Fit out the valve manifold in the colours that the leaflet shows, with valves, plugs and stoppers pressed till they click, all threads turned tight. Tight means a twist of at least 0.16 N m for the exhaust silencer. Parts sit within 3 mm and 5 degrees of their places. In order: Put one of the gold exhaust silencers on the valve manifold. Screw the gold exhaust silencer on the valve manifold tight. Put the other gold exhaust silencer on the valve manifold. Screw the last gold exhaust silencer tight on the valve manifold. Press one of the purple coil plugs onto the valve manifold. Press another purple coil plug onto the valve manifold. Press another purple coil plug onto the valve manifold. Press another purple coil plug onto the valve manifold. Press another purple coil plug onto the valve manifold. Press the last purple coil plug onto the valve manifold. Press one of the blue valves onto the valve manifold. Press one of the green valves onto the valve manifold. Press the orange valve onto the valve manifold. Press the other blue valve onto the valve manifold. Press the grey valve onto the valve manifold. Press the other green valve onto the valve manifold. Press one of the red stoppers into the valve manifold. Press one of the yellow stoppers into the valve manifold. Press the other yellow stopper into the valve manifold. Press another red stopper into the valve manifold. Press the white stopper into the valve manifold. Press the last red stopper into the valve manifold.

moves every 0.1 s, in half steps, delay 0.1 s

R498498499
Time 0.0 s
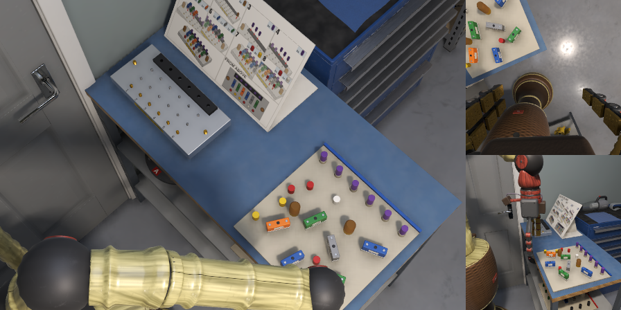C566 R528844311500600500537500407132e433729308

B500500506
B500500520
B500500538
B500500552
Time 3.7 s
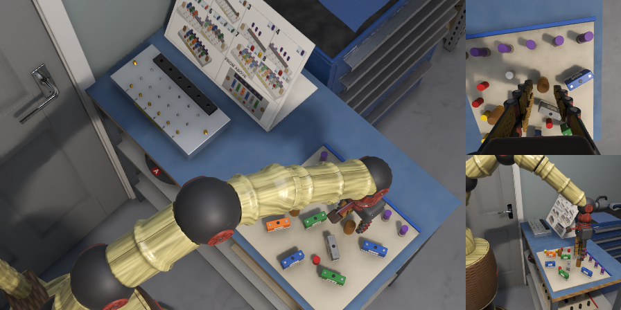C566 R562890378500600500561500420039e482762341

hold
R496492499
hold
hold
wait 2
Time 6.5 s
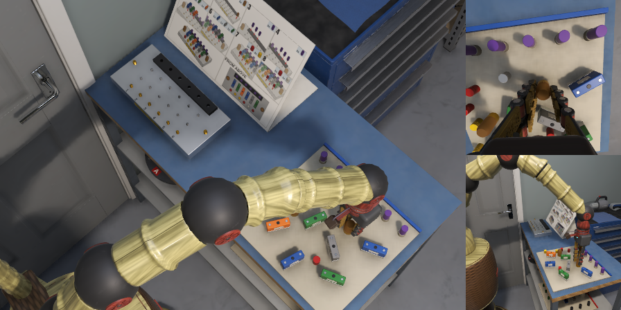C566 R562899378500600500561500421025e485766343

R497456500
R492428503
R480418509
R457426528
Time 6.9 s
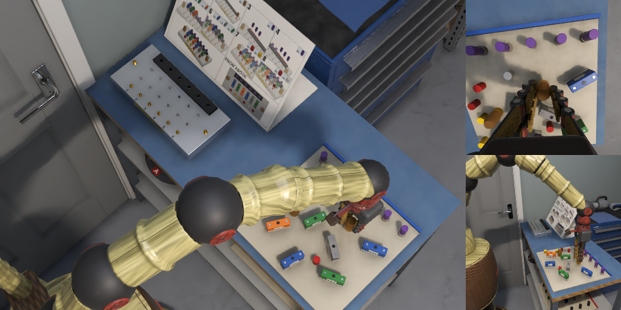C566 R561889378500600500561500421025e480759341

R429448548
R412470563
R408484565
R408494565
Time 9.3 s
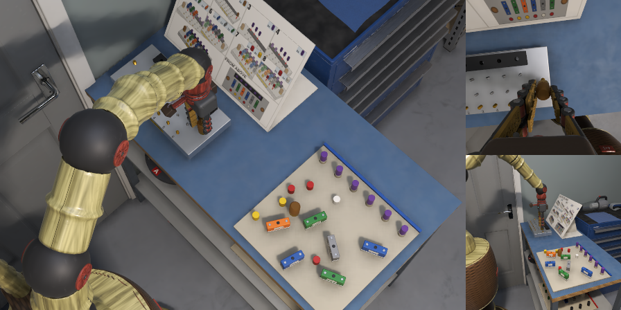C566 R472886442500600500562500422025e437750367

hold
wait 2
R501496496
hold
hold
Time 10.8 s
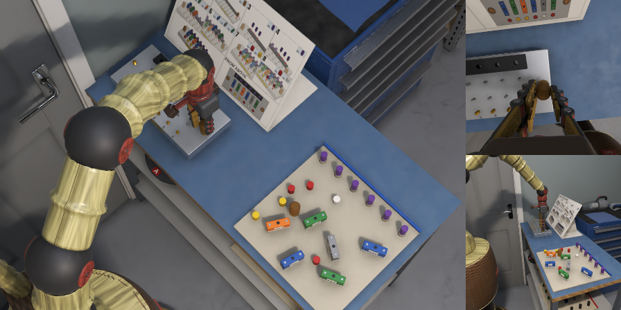C566 R474890443500600500562500422025e439753370

R498504496
R500502497
hold
hold
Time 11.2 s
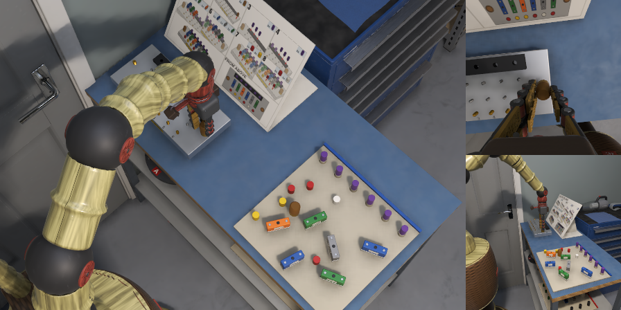C566 R473891443500600500562500422025e439753370

R499500499500544500500
R499500499500590500500
R500500497501610501500
R500500497501610501500
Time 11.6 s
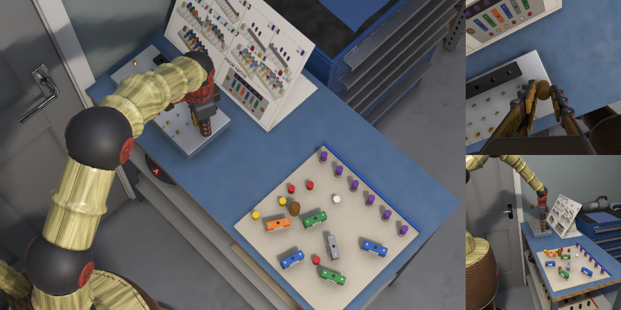C566 R473891443500600500526500403025e439753370

R500500497500612500500
R500500497501612499500
R500500497501612499500
R498500496500612500500
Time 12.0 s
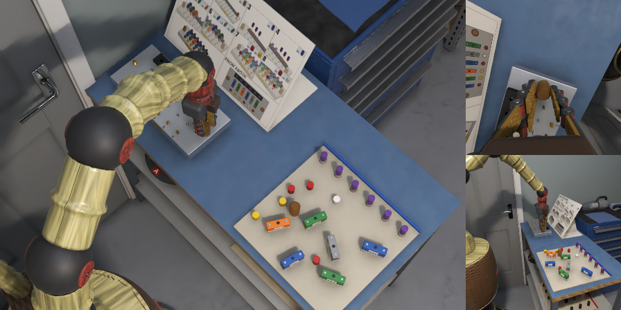C566 R473891443500600500439500421025e439753370

R498500496500612500500
R498500496500612500500
R498500496500612500500
R498500496500604500510
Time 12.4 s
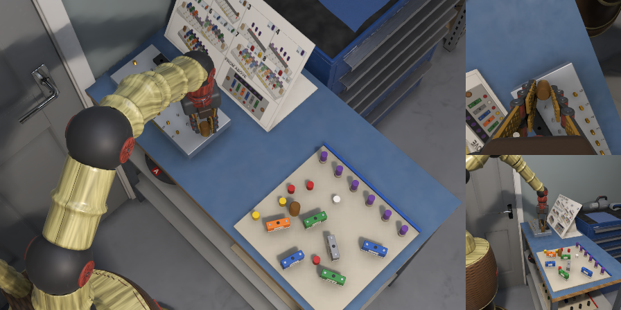C566 R473891443500600500402500480025e439754370

R498500496500566500509
hold
R498500496500504500500
R498498496
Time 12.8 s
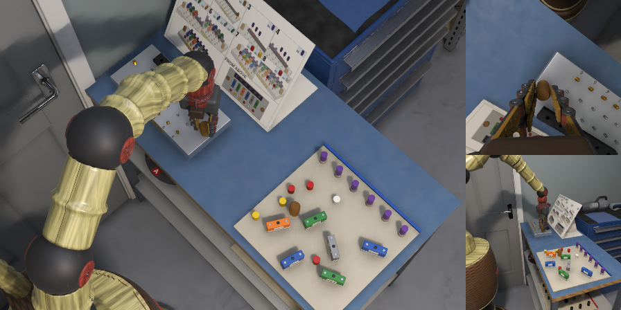C566 R473892443500600499402500519030e439754370

hold
hold
hold
R500496497501456499500
R500496497500412500500
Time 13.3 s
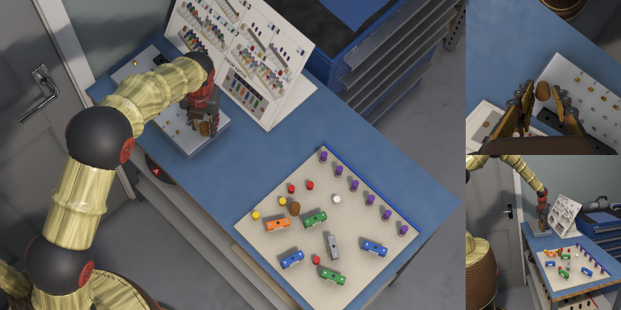C566 R473892443500600500401500516034e439754370

R500496497500392500500
R500496497500390500500
R500496497500390500500
R498496496500390500500
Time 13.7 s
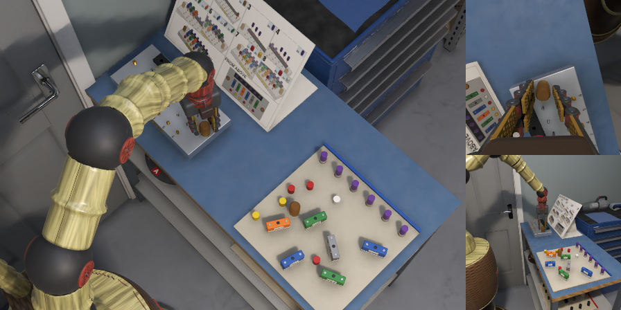C566 R473892443500600500419500441034e439754370

R500496497500390500500
R500496497500390500500
R500496497500390500500
R500498497500392500500
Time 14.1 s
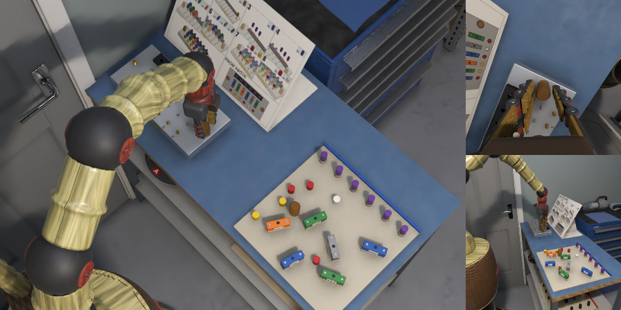C566 R473892443500600500487500401034e439754370

R500496497500392500500
R500496497500390500500
R500496497500390500500
R500496497500390500500
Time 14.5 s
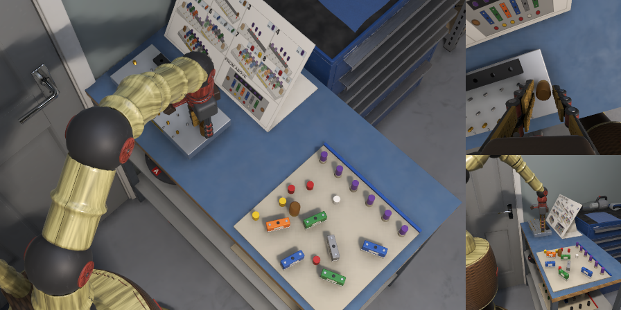C566 R473892443500600500562500422034e439754370

R500496497500390500500
R500496497500390500500
R500498497500392500500
R500496497501392499500
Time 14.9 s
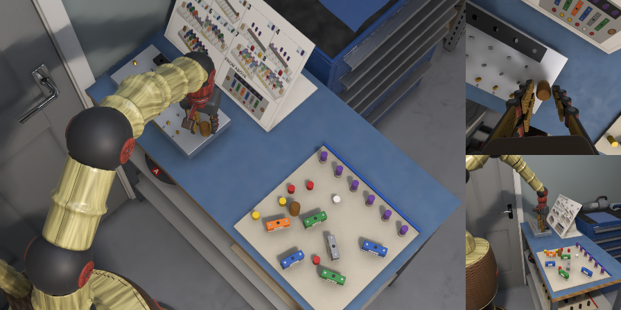C566 R473892443500600500598500481034e439754370

R498496496501390499500
R497496497500390500500
R499496499500390500500
R501496499500390500500
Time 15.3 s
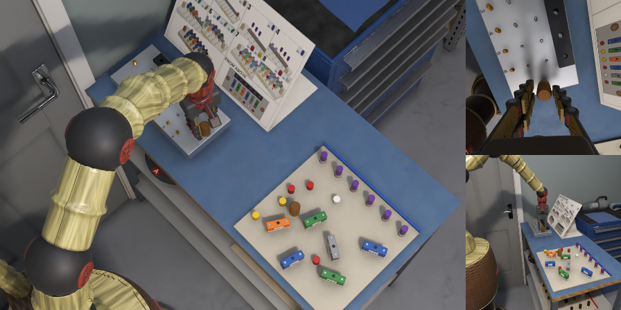C566 R473892443500600500582500558034e439754370

R500496497501390499500
R498496496501390499500
R498496496500392500500
R500496497500392500500
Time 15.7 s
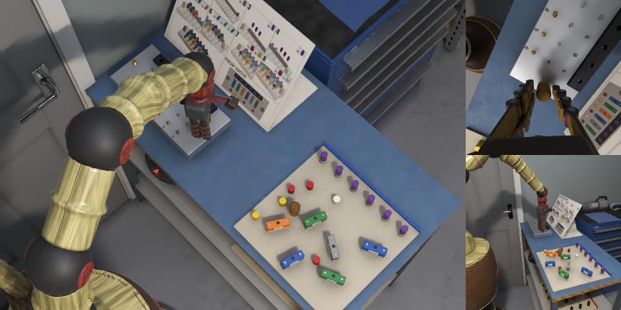C566 R473892443500600500504500600034e439754370

R501496499500390500500
R500496497500398500500
R500496497500436500500
R498496496501476499500
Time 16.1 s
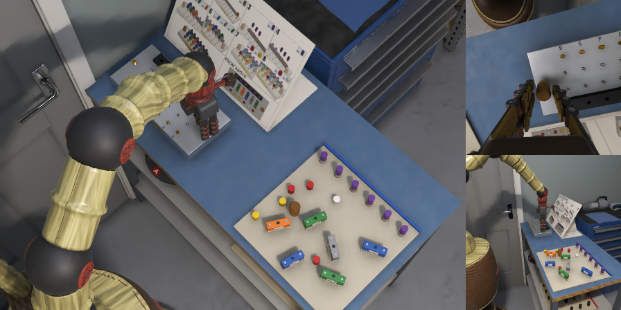C566 R473892443500600500436500576034e439754370

hold
R499496499500500500466
hold
R500498497
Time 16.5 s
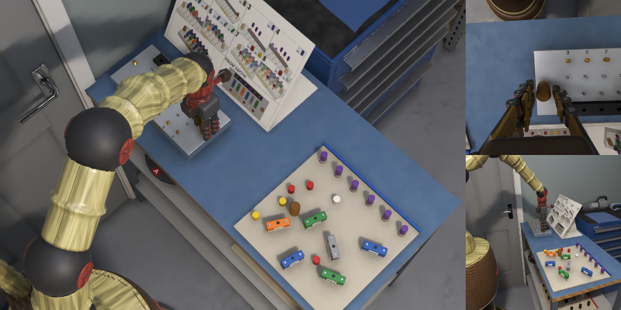C566 R473892443500600500432500573034e439754370

hold
hold
hold
hold
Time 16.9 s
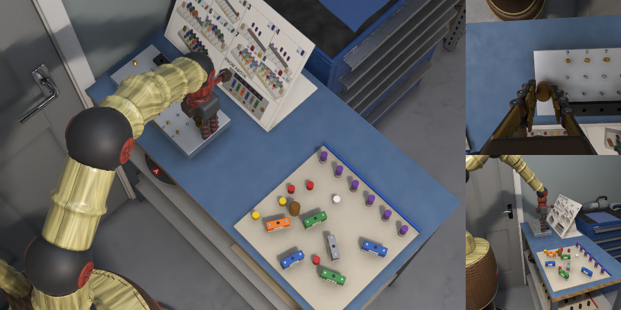C566 R473892443500600500432500573026e439754370

hold
hold
hold
R500496497500544500500
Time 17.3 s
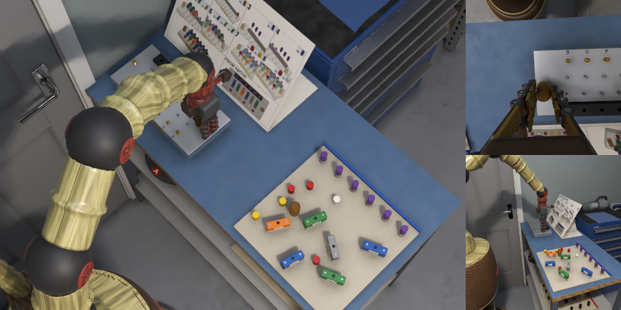C566 R473892443500600500432500574025e439754370

R500496497500590500500
R500496497500608500500
R500496497500610500500
R500496497500610500500
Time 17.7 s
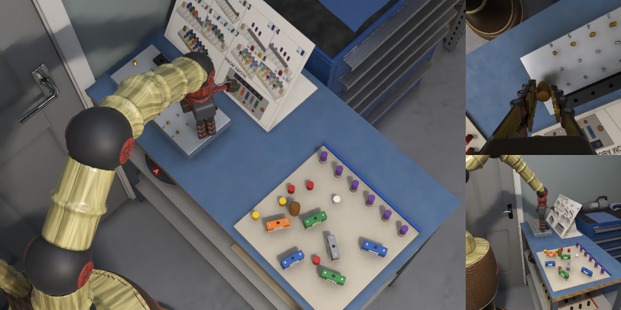C566 R473892443500600500477500597025e439754370

R500496497500610500500
R498496496500610500500
R500496494500610500500
R500496494500610500500
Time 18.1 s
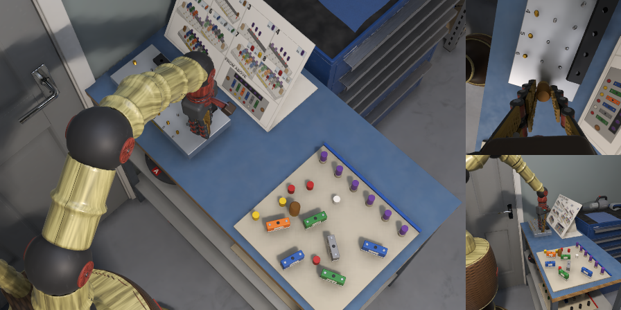C566 R473892443500600500563500578025e439754370

R500496494500610500500
R500496494500610500500
R497496494500610500500
R497496494500610500500
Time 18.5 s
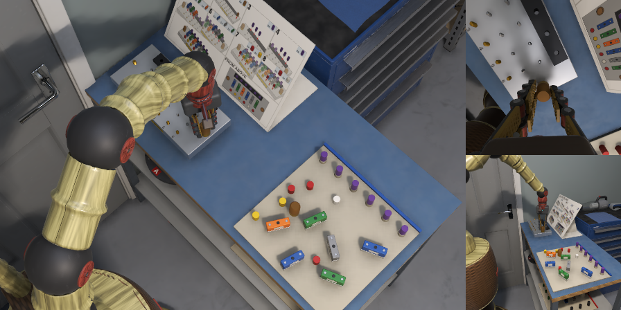C566 R474892443500600500600500508025e439754370

R497496494500610500500
R497496494500610500500
R497496494500610500500
R497496494500610500500
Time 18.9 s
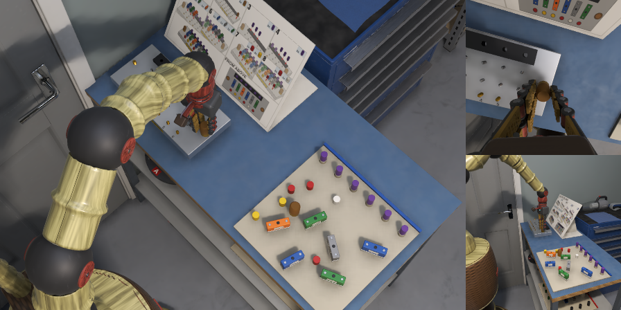C566 R474892443500600500581500441025e439754370

R497496494500610500500
R496496496500608500500
R496496496500608500500
R496496496500610500500
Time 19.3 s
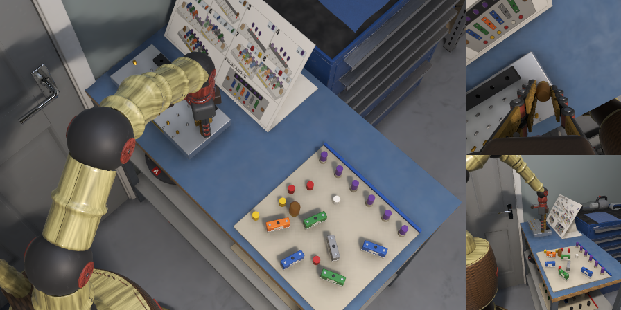C566 R474892443500600500504500400025e439754370

R497496497500610500500
R497496497501610501500
R497496497501610501500
R497496497500610500500
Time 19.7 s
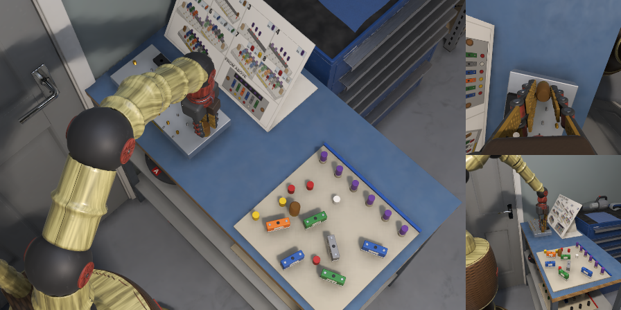C566 R474892443500600500438500422025e439754370

R497496497500610500500
R497496497501610501500
R499496499503602500510
R499496499501566499509
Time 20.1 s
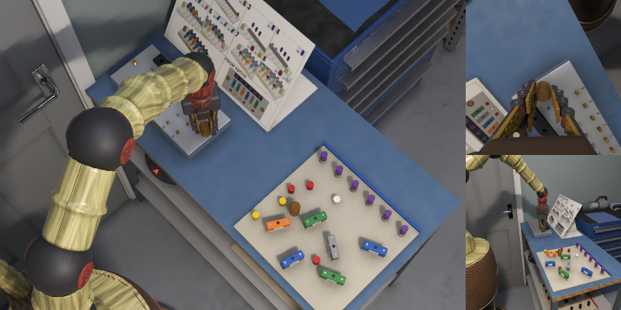C566 R474892443500600500400500500025e439754370

hold
R499496499500504500500
hold
hold
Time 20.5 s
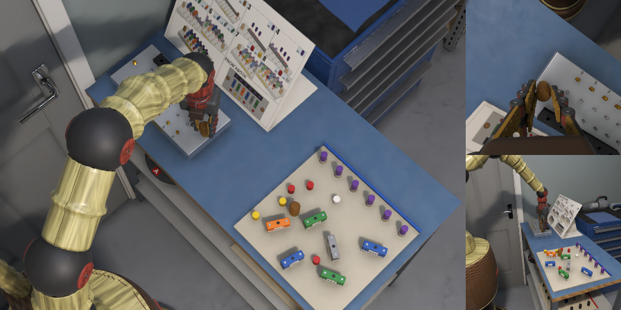C566 R473892443500600500402500520028e439754370

hold
hold
R500496497500454500500
R500496497500410500500
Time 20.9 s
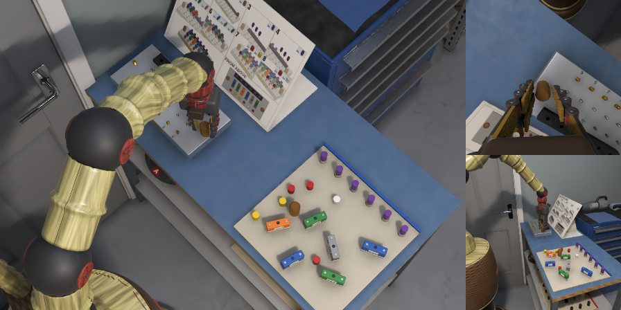C566 R473892443500600500400500508035e439754370

R500496497500390500500
R498496496500390500500
R498496496500390500500
R500496497500390500500
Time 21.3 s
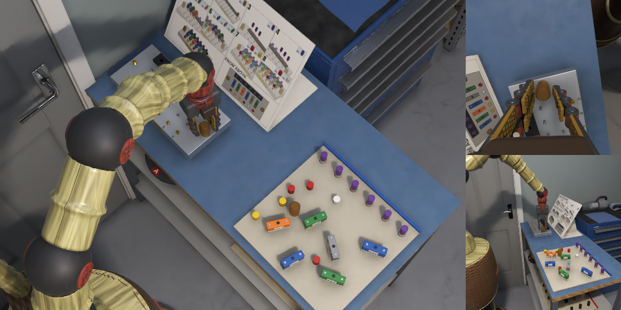C566 R473892443500600500425500434035e439754370

R500496497500390500500
R500496497500390500500
R500496497500390500500
R500496497500390500500
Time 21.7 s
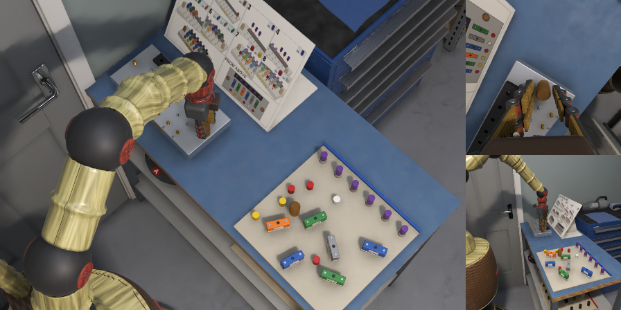C566 R473892443500600500497500400035e439754370

R500496497500390500500
R500498497500390500500
R500498497500390500500
R498496496500392500500
